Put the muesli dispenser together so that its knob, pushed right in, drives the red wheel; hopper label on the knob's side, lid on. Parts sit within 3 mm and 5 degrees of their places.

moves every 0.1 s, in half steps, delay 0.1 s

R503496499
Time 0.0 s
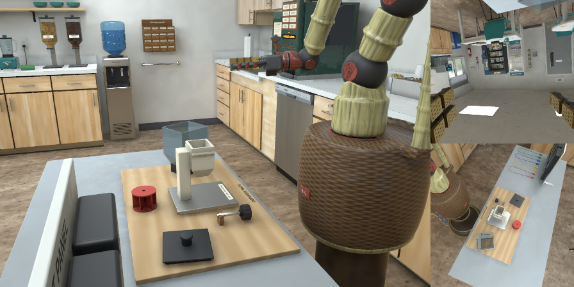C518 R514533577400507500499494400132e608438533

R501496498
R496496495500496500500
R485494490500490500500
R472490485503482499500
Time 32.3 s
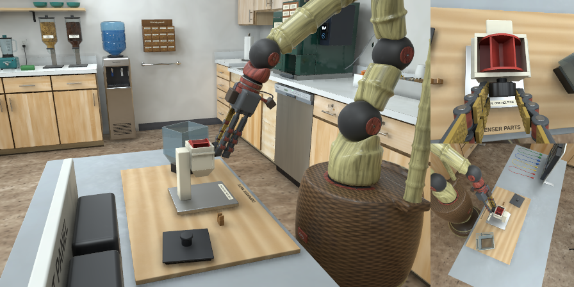C518 R506580493458591501471486595039e619466525

hold
hold
hold
hold
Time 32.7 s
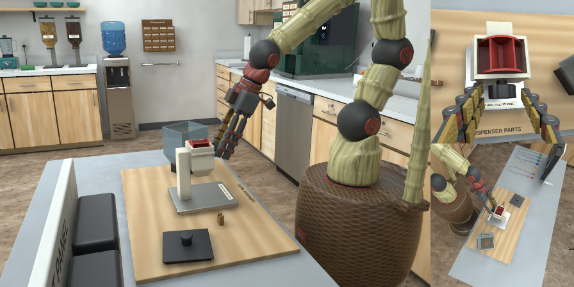C518 R505581493457590500471486595057e620467525

hold
hold
R506490502500500500540
R510480504500498500540
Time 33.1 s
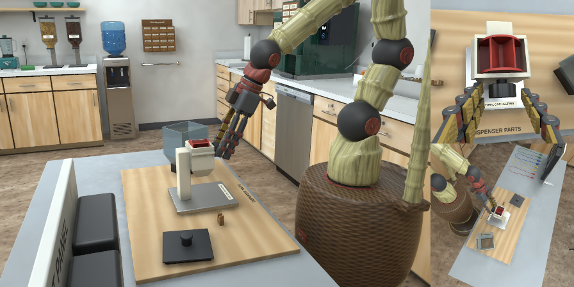C518 R505581493457590500471486595057e620467525

R514462511500496500540
R513452525499492497540
R505448548498486496540
R491456570497482493540
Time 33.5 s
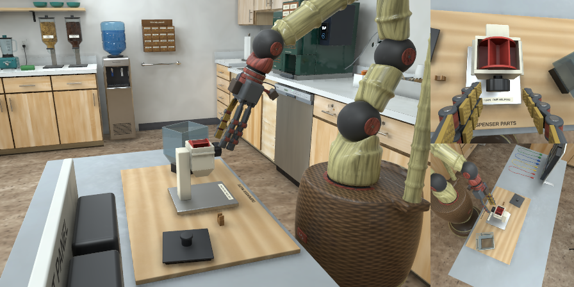C518 R508573496458591498467486593067e626466527

R478472588495480492540
R465488596497480493540
R459500599496480495540
R457506598498482496535
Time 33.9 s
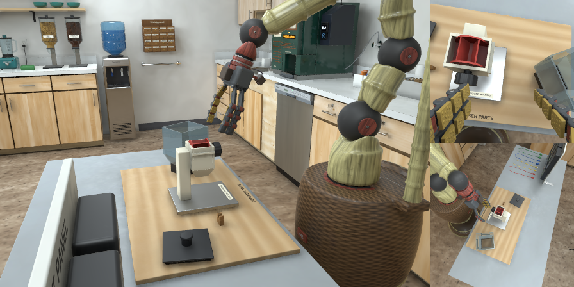C518 R502569513463592490454492588101e625465523

R459510599497482498500
R457512598498482499500
R457512598498482499500
R458510597498482496500
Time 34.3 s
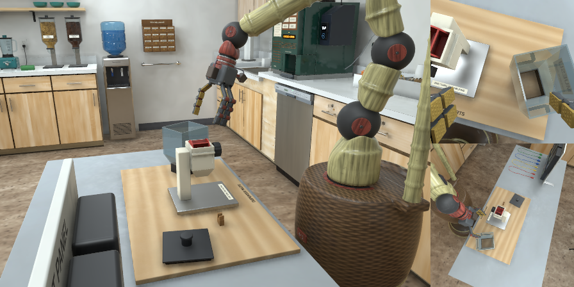C518 R493571533467593481442496581132e611465523

R465506594497480498500
R473500585497480498500
R484494563498484499500
R493490538498490499500
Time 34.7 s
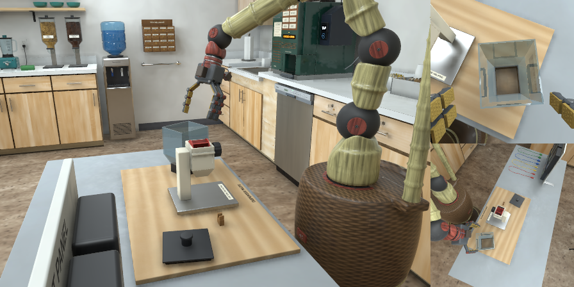C518 R486572551473593474431500572132e594467530

R500492514
hold
hold
hold
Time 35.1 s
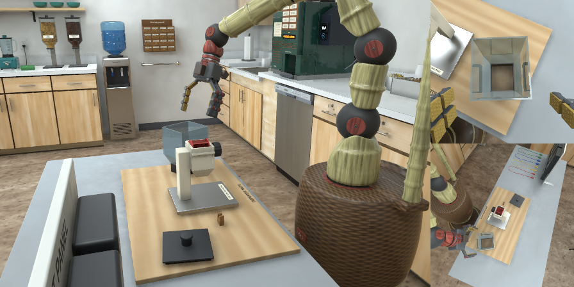C518 R485571554474593472429501570132e591467533

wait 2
R502496497
hold
R502496497
hold
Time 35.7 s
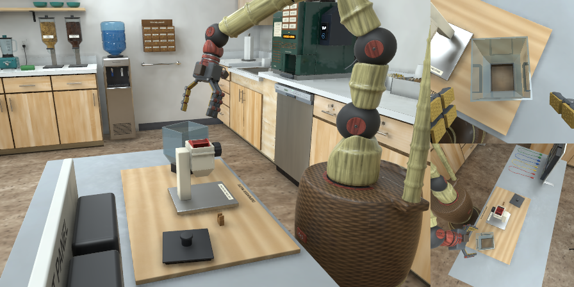C518 R485571554474593473429501570132e591467533

hold
R500504496
R500514493502500501500
R496532488
R491542485
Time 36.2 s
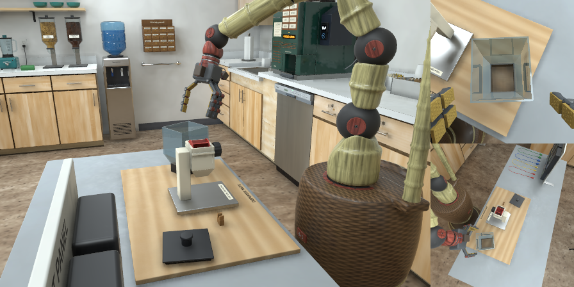C518 R485573553474593473429501570132e590468533

R487552483
R487552483
R488544485
R493534489501502503467
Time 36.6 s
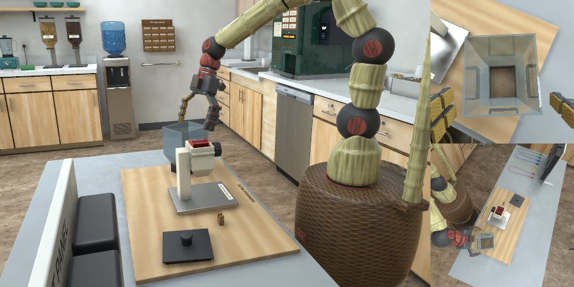C518 R482583550474593473429500570132e585470534

R498520492
R500508496
R501500498500500500500
R501498498
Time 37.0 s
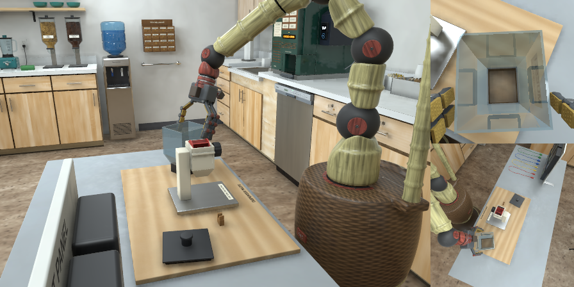C518 R480589549473593474429499571130e583471535

hold
hold
hold
hold
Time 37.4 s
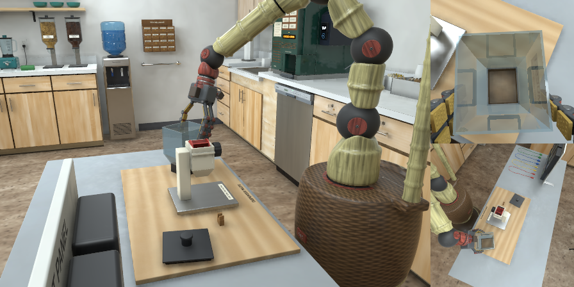C518 R480589549473593474429500571106e583471535

R503488499500502500492
R502478497500506500500
R503462492500514500500
R504452486499522502500
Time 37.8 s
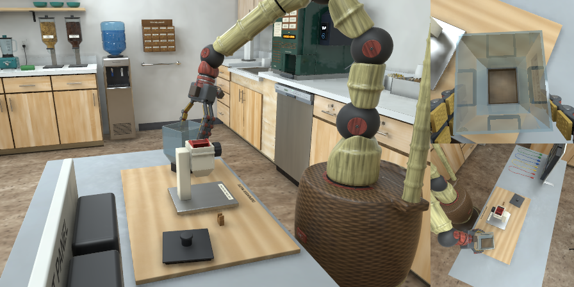C518 R480588549473593474431500572105e584471534

R506442480499530502500
R507442474500536500500
R508444469500538500500
R506446464499538502500
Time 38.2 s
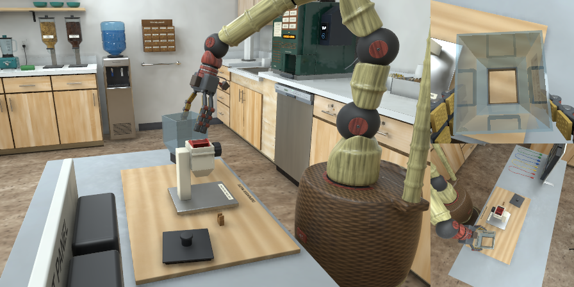C518 R481578545468593480447500585105e592467530

R507446459499538502500
R508446458498538499500
R509448456498538499500
R509448456497538501500
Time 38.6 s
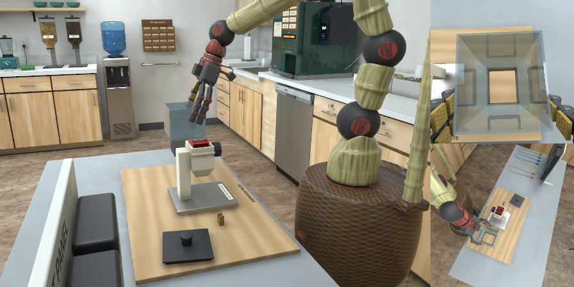C518 R482568537464593490472500596105e602465525

R510448454499538502500
R511448453497538501500
R509448451497538501500
R509452451498540499500
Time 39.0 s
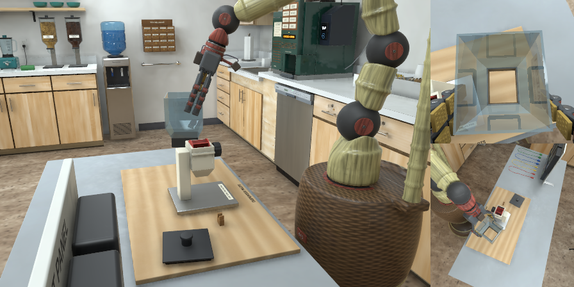C518 R484558528462592500499500600105e610463523

R509452451500540500500
R510454450499538502500
R511456448497538501500
R511458448497538501500
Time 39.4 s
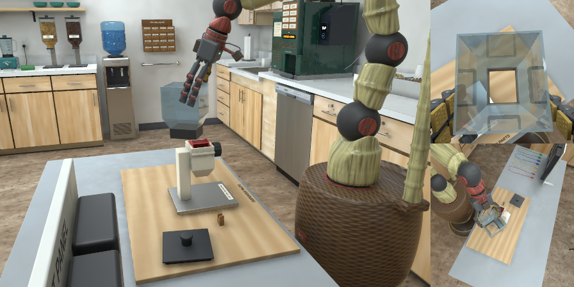C518 R486549518463592511527499596105e612463523

R511462448497538501500
R512468446497538501500
R514472445498540499500
R514474445500540500500
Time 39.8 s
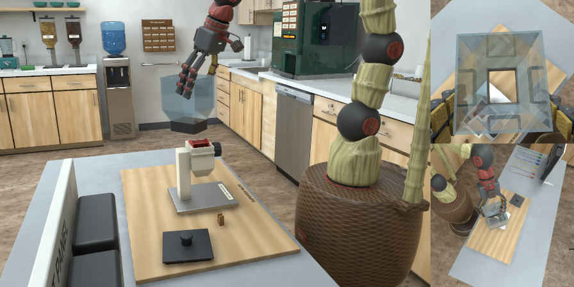C518 R488542507467592520552501585105e610462522

R512480446500538500500
R512486446499538502500
R513492449497538501500
R513496454497538501500
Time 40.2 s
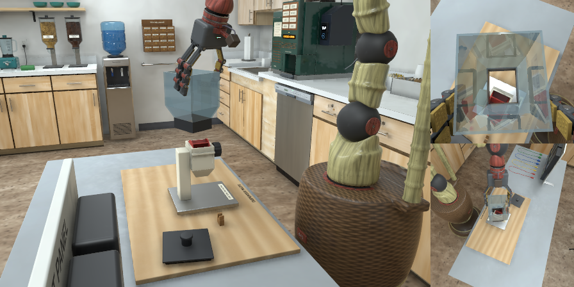C518 R490538495474592528574500567105e603462518

R511500460498538499500
R511502464500538500500
R508504472500534500500
R506506483500528500500
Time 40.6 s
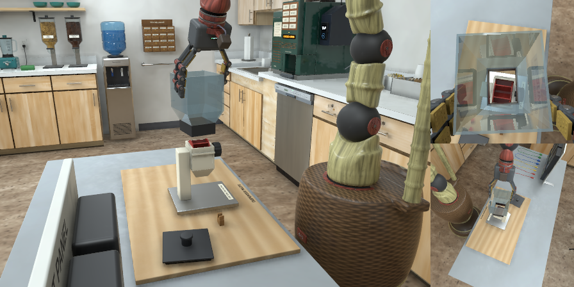C518 R492538486483593534590501544105e596463513

R504508493498516499500
R503508499499508502500
hold
R503498502
